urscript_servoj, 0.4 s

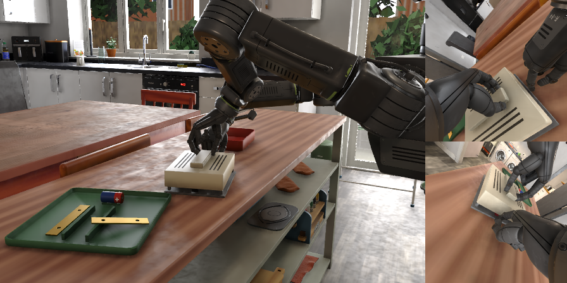R joints 83 9 -88 54 117 -66 -62, 575 53 13, -1 1 -100, -16 99 1, 0, tips 28 65 79, 24 89 103, 4 34 53, -8 31 49, -19 32 46. L joints 121 29 -128 111 72 -74 111, 530 153 71, -3 5 -100, -87 -49 1, 25, tips 13 -22 104, 20 -60 105, 5 -60 105, -9 -36 47, -18 -35 42. Torso joints 610. Camera -144 932 346, 62 -75 -23, -77 -64 1
servoj([1.4439, 0.1581, -1.5415, 0.9446, 2.0390, -1.1452, -1.0842]) # right
rq_move(255) # right
set_thumb([0.028, 0.065, 0.079]) # right
set_index([0.024, 0.089, 0.103]) # right
set_middle([0.004, 0.034, 0.053]) # right
set_ring([-0.008, 0.031, 0.049]) # right
set_little([-0.019, 0.032, 0.046]) # right
servoj([2.1150, 0.5060, -2.2358, 1.9429, 1.2620, -1.2975, 1.9339]) # left
rq_move(176) # left
set_thumb([0.013, -0.022, 0.104]) # left
set_index([0.020, -0.060, 0.105]) # left
set_middle([0.005, -0.060, 0.105]) # left
set_ring([-0.009, -0.036, 0.047]) # left
set_little([-0.018, -0.035, 0.042]) # left
set_torso([0.610])

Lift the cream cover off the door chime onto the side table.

servoj([1.5231, 0.1841, -1.5183, 0.9239, 2.0655, -1.2385, -1.0842]) # right
set_thumb([0.027, 0.066, 0.079]) # right
set_index([0.024, 0.092, 0.102]) # right
set_middle([0.004, 0.034, 0.054]) # right
set_little([-0.018, 0.032, 0.046]) # right
servoj([2.2476, 0.3916, -2.3164, 1.8789, 1.4483, -1.2985, 1.8207]) # left
rq_move(223) # left
set_thumb([0.018, -0.061, 0.083]) # left
set_index([0.017, -0.038, 0.097]) # left
set_middle([0.004, -0.041, 0.097]) # left
